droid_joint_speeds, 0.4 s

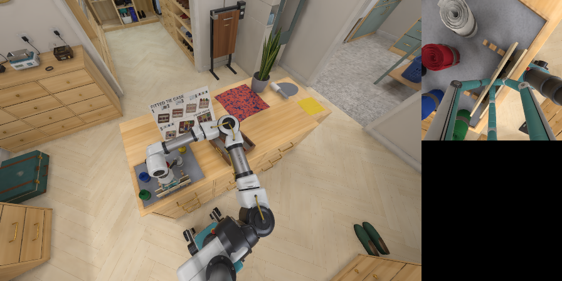R joints 109 25 -100 106 -80 83 86, 441 18 50, 0 0 -100, -99 11 0, 0, tips 0 -8 199, 4 4 199, -4 4 199. Torso joints 277. Camera 121 -43 927, 43 -29 -85, -56 -83 0

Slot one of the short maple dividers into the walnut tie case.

[0.18, 0.19, 0.09, 0.06, 0.17, 0.15, -0.12, 0.91, 0.000, 0.000, 0.000, 0.000, 0.000, 0.000, 0.000, 0.000, 0.000, -0.007]
